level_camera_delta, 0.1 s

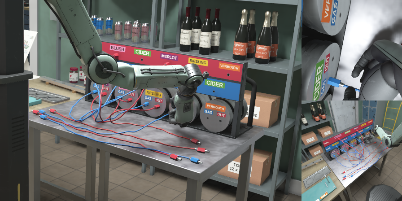R 124 492 1703, -43 34 84, 32 92 -21, 12, tips 22 34 128, 23 78 131, 8 52 89, -13 48 79. Base. Camera 558, 2 25 97, 100 -7 0

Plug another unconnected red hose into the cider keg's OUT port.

R500484471496504496501t500500500i500500500m500500500r500500500 B500500500
